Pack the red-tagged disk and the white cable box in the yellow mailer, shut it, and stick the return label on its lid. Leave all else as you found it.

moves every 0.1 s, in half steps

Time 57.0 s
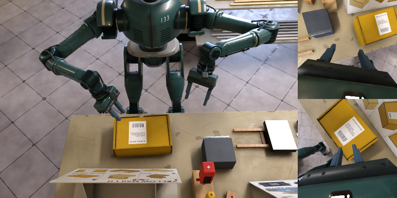C553 R462736402545587479458500409035e383708462 L541726412477586456411500546070e619688472

R421478510500536500513
R420478509501536502500
R420480509501536502513
R420480509500536500500
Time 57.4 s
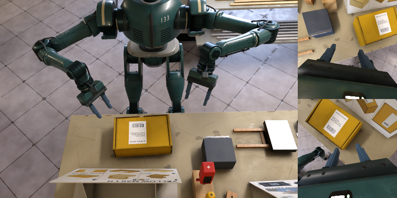C553 R445731404538587467435500424057e374704473 L541726412477586456411500546070e619688472

R421480510500536500513
R419480511502536499500
R425480510500534500500
R453488506500522500500
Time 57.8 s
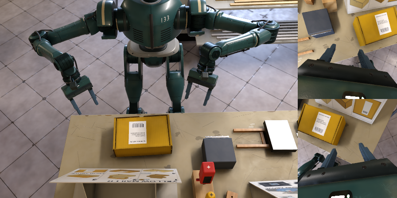C553 R430727405530586460419500441070e368702485 L541726412477586456411500546070e619688472

R483496503
hold
hold
R500500500 L500500500
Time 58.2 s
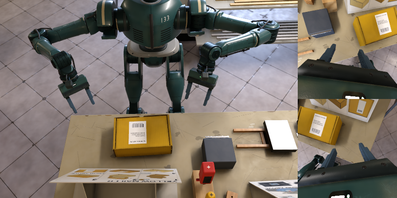C553 R426726406527586458416500446070e367701486 L541726412477586455411500546070e619688472

hold
hold
hold
hold
